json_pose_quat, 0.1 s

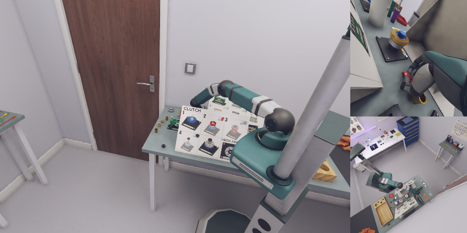R 528 -115 2, -9 -6 -99, -95 30 7, 3, tips 19 32 107, 19 55 109, 7 44 70. Base. Camera -144 776 859, 62 -55 -55, -63 -77 6
{"arm": {"position": [0.528, -0.115, 0.002], "rotation": [0.056, 0.590, -0.805, -0.002], "gripper": 0.003, "thumb": [0.019, 0.032, 0.107], "index": [0.019, 0.055, 0.109], "middle": [0.007, 0.044, 0.070]}, "base": [0.000, 0.000, 0.000]}

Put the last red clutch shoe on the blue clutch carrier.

{"arm": {"position": [0.528, -0.115, 0.016], "rotation": [0.056, 0.590, -0.806, -0.003], "gripper": 0.000, "thumb": [0.018, 0.036, 0.103], "index": [0.021, 0.046, 0.103], "middle": [0.007, 0.044, 0.067]}}
